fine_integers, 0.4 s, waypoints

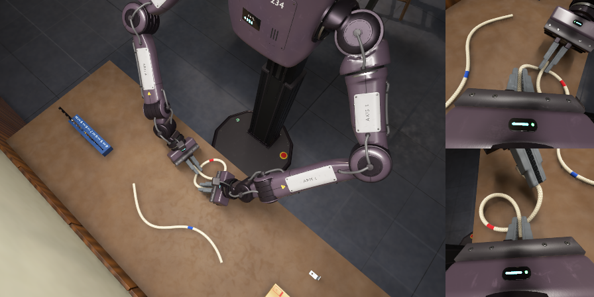R 456 17 874, 7 77 -64, 100 -9 0, 8. L 500 88 912, 34 -68 -65, -89 -45 0, 8. Base. Camera 651 311 1943, -28 -24 -93, -66 75 1
45577,1721,87430,-17847,-16297,-8340,804,49988,8848,91234,21361,-13136,9883,805,0,0,0

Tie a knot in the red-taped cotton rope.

45518,1692,86980,-17917,-16325,-8253,38,49144,7899,91616,23807,-10057,11061,24,9,13,2
